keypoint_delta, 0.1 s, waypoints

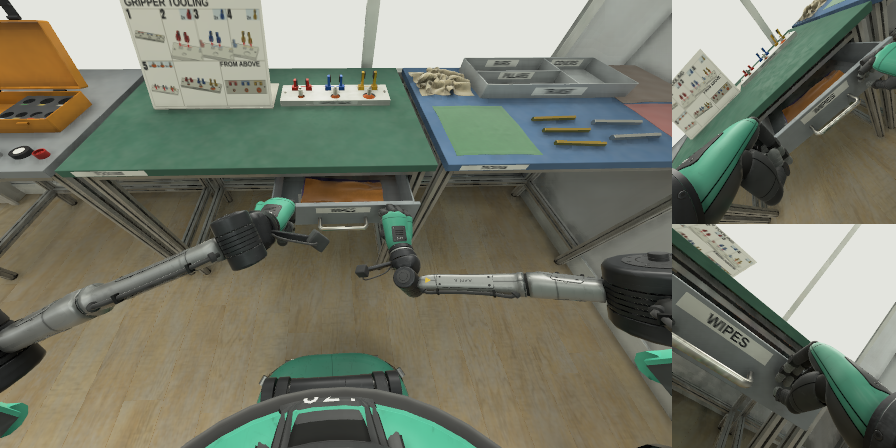R 142 533 390, -2 68 74, -4 -74 67, 7, tips 15 36 124, 21 57 126, 4 59 126, -13 58 122, -28 60 109. L -102 435 281, 0 99 14, -8 14 -99, 0, tips 21 -44 80, 18 -48 124, 6 -43 75, -10 -40 66, -22 -38 60. Base. Head -3 46. Camera 1249, 1 82 57, 100 -1 0

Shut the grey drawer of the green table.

R500495517500513484500509493t500500500i500500500m499502500r500500500l500500500 L500500499501501502501500502t500500500i500500500m500500500r500500500l500500501 B500500500 E497498
